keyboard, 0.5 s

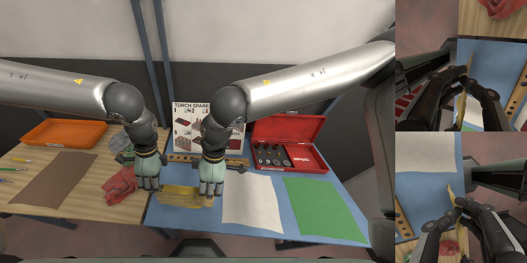R 39 443 168, -2 97 -25, -8 -25 -97, 0, tips 0 -8 145, 23 -3 144, 0 9 148, -23 1 145. L -145 445 186, -2 97 -24, 8 24 97, 0, tips 0 6 145, 23 2 145, 0 -10 149, -23 -1 145. Base. Head 0 45. Camera 672, 0 71 70, 100 0 0

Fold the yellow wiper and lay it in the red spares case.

-
